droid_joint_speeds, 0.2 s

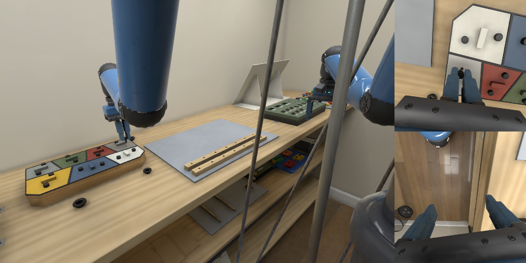R joints 20 9 103 0 -112 28, 456 -352 89, 0 0 -100, 74 67 0, 94. L joints 23 23 82 0 -105 7, 535 406 85, 0 0 -100, -50 87 0, 12. Torso joints 778. Base. Camera -189 230 364, 92 -13 -38, -16 -98 -6

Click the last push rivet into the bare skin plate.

[0.00, 0.00, 0.00, 0.00, 0.00, 0.00, 0.00, 0.04, 0.02, -0.06, 0.00, 0.04, -0.04, 1.00, 0.000, 0.000, 0.000, 0.00]
